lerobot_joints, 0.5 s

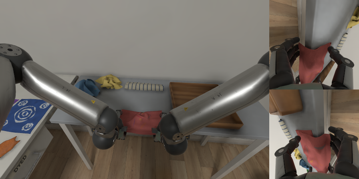R joints 106 14 -130 127 -65 -53 24, 521 -87 -8, 72 6 -69, -69 6 -72, 79, tips 0 -49 145, 23 48 147, 0 47 147, -23 48 147. L joints 102 23 -127 129 -65 -56 16, 519 113 -8, 72 -5 -70, 70 5 71, 79, tips 0 49 145, 23 -48 147, 0 -48 147, -23 -48 147. Torso joints 617. Base. Camera 139 8 552, 75 7 -65, 9 -100 0
{"right_j1.pos": 105.5, "right_j2.pos": 14.3, "right_j3.pos": -129.6, "right_j4.pos": 127.3, "right_j5.pos": -64.8, "right_j6.pos": -53.0, "right_j7.pos": 24.0, "right_grip.pos": 62, "right_thumb_x.pos": 0.0, "right_thumb_y.pos": -49.0, "right_thumb_z.pos": 145.4, "right_index_x.pos": 23.0, "right_index_y.pos": 47.8, "right_index_z.pos": 146.7, "right_middle_x.pos": 0.0, "right_middle_y.pos": 47.3, "right_middle_z.pos": 146.9, "right_ring_x.pos": -23.0, "right_ring_y.pos": 47.7, "right_ring_z.pos": 146.5, "left_j1.pos": 102.5, "left_j2.pos": 22.8, "left_j3.pos": -126.8, "left_j4.pos": 129.4, "left_j5.pos": -65.0, "left_j6.pos": -55.9, "left_j7.pos": 16.0, "left_grip.pos": 63, "left_thumb_x.pos": 0.0, "left_thumb_y.pos": 49.4, "left_thumb_z.pos": 145.0, "left_index_x.pos": 23.0, "left_index_y.pos": -47.9, "left_index_z.pos": 146.5, "left_middle_x.pos": 0.0, "left_middle_y.pos": -47.7, "left_middle_z.pos": 146.8, "left_ring_x.pos": -23.0, "left_ring_y.pos": -47.9, "left_ring_z.pos": 146.8, "t1.pos": 616.6, "forward.pos": 0.0, "left.pos": 0.0, "turn_left.pos": 0.0}

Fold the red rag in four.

{"right_j1.pos": 107.2, "right_j2.pos": 13.3, "right_j3.pos": -128.4, "right_j4.pos": 129.2, "right_j5.pos": -68.9, "right_j6.pos": -51.8, "right_j7.pos": 28.3, "right_grip.pos": 63, "right_thumb_x.pos": 0.0, "right_thumb_y.pos": -49.4, "right_thumb_z.pos": 145.4, "right_index_x.pos": 23.0, "right_index_y.pos": 47.8, "right_index_z.pos": 146.3, "right_middle_x.pos": 0.0, "right_middle_y.pos": 47.6, "right_middle_z.pos": 146.9, "right_ring_x.pos": -23.0, "right_ring_y.pos": 48.3, "right_ring_z.pos": 146.5, "left_j1.pos": 104.3, "left_j2.pos": 23.7, "left_j3.pos": -125.8, "left_j4.pos": 131.8, "left_j5.pos": -66.3, "left_j6.pos": -54.8, "left_j7.pos": 17.3, "left_grip.pos": 63, "left_thumb_x.pos": 0.0, "left_thumb_y.pos": 49.3, "left_thumb_z.pos": 144.9, "left_index_x.pos": 23.0, "left_index_y.pos": -47.5, "left_index_z.pos": 146.7, "left_middle_x.pos": 0.0, "left_middle_y.pos": -47.8, "left_middle_z.pos": 146.8, "left_ring_x.pos": -23.0, "left_ring_y.pos": -47.4, "left_ring_z.pos": 146.8, "t1.pos": 616.6, "forward.pos": 0.2, "left.pos": -0.1, "turn_left.pos": 0.0}
